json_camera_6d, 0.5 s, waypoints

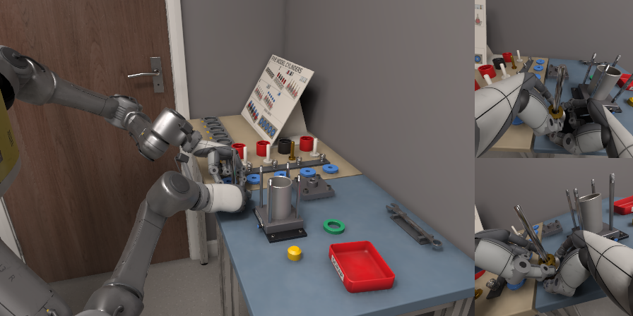R -8 103 938, 13 20 97, 99 4 -14, 27, tips 13 19 134, 16 77 135, 7 48 68, -11 47 60. L -9 73 932, 34 93 -15, -85 24 -47, 20, tips 14 -24 134, 16 -73 136, 7 -47 69, -11 -45 61. Base. Camera 500, -2 -91 -42
{"right": {"position": [-0.008, 0.103, 0.938], "rotation": [0.064, -0.980, 0.188, 0.989, 0.037, -0.144], "gripper": 0.027, "thumb": [0.013, 0.019, 0.134], "index": [0.016, 0.077, 0.135], "middle": [0.007, 0.048, 0.068], "ring": [-0.011, 0.047, 0.060]}, "left": {"position": [-0.009, 0.073, 0.932], "rotation": [0.403, -0.286, -0.869, -0.850, 0.237, -0.471], "gripper": 0.020, "thumb": [0.014, -0.024, 0.134], "index": [0.016, -0.073, 0.136], "middle": [0.007, -0.047, 0.069], "ring": [-0.011, -0.045, 0.061]}, "base": [0.000, 0.000, 0.000]}

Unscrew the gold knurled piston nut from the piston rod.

{"right": {"position": [-0.007, 0.104, 0.940], "rotation": [0.077, -0.979, 0.189, 0.988, 0.049, -0.150], "gripper": 0.012, "thumb": [0.019, 0.045, 0.128], "index": [0.019, 0.053, 0.128], "middle": [0.007, 0.048, 0.068], "ring": [-0.011, 0.046, 0.061]}, "left": {"position": [-0.007, 0.071, 0.933], "rotation": [-0.070, -0.232, -0.970, -0.997, -0.010, 0.074], "gripper": 0.028, "thumb": [0.013, -0.020, 0.134], "index": [0.016, -0.080, 0.136], "middle": [0.006, -0.047, 0.079], "ring": [-0.011, -0.043, 0.070]}, "base": [0.000, 0.000, -0.001]}
